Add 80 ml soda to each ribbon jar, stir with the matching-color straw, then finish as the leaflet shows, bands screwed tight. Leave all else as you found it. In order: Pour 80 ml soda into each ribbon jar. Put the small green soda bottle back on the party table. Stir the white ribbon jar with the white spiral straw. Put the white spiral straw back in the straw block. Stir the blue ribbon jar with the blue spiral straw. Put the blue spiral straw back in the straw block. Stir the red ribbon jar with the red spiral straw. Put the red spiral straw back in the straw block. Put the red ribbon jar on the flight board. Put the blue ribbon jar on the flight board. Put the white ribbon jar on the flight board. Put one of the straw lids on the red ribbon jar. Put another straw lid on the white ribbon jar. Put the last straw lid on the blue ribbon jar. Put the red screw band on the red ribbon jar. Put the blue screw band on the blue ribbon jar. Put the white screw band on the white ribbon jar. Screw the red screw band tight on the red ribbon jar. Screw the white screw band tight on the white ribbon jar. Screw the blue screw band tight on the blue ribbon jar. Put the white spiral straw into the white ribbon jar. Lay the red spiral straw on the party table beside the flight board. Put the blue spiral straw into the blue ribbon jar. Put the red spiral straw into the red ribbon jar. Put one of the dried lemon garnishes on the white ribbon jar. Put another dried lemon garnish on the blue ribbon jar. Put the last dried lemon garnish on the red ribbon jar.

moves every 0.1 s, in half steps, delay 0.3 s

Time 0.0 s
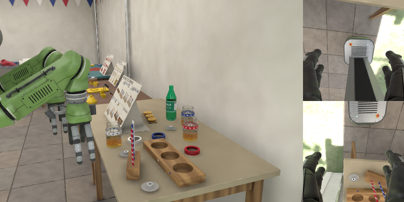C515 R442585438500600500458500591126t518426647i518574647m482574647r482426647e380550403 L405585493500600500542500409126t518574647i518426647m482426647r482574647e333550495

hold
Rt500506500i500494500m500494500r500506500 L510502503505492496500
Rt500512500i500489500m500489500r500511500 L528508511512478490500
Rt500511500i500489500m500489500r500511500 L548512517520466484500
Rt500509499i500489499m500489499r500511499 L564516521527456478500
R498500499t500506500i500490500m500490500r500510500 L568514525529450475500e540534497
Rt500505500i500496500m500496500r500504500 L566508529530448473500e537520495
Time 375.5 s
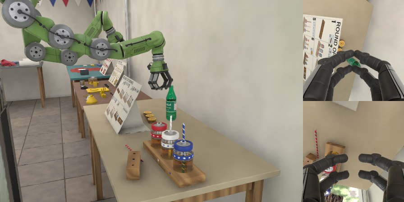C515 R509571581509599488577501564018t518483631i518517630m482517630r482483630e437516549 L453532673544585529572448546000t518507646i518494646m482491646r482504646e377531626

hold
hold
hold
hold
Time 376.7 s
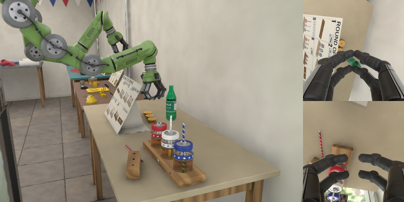C515 R498584572511598485580500560018t518483631i518517630m482517630r482483630e427533544 L453532673544585529572448546000t518507646i518494646m482491646r482504646e377531627

R439572449493510496500
R438572451493510496500
R438572451493508496500
R441568453495508497500
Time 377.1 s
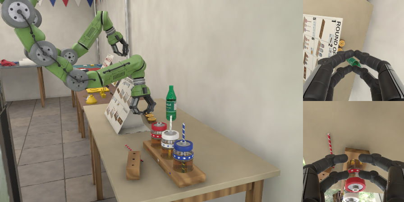C515 R485600561513597480585500553018t518483631i518517630m482517630r482483630e413548536 L453532673544585529572448546000t518507646i518494646m482491646r482504646e377531627

R449558459495508497500 Lt500498499
R459548467496506498500
R471532478498504499500
R482518486498502499500
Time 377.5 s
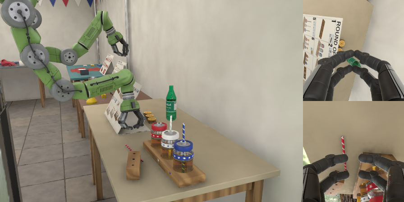C515 R472615551513596475588500548018t518483631i518517630m482517630r482483630e399557528 L453532673544585529572448546000t518507646i518494646m482491646r482504646e377531627

R492508494
hold
hold
hold
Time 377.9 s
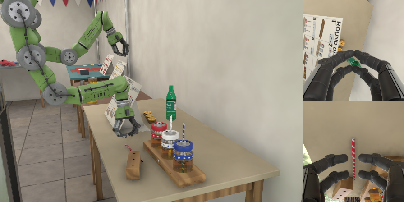C515 R467622547514595473589500545018t518483631i518517630m482517630r482483630e392560524 L453532673544585529572448546000t518507646i518494646m482491646r482504646e377531627

hold
hold
R500498500
hold
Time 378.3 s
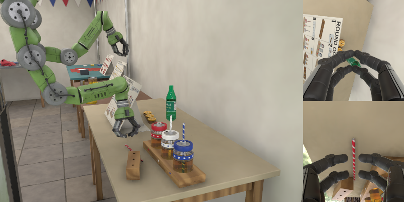C515 R467622547514595472589500545018t518483631i518517630m482517630r482483630e392560524 L453532673544585529572448546000t518507646i518494646m482491646r482504646e377531627

R500500500
hold
hold
R499510497501502498500
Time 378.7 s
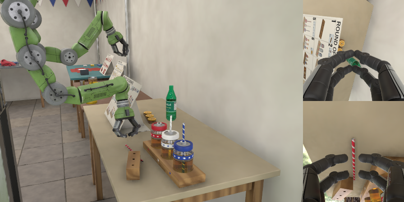C515 R467622547514595472589500545018t518483631i518517630m482517630r482483630e392560524 L453532673544585529572448546000t518507646i518494646m482491646r482504646e377531627

R498522495
R499532493
R501536494
R500534496
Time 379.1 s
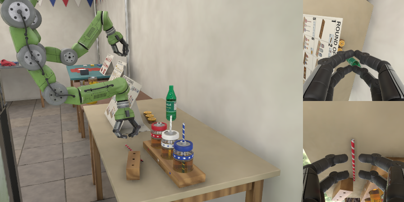C515 R467624547514595472590500545018t518483631i518517630m482517630r482483630e393560524 L453532673544585529572448546000t518507646i518494646m482491646r482504646e377531627

R499528497
R498518499
R498510499
hold
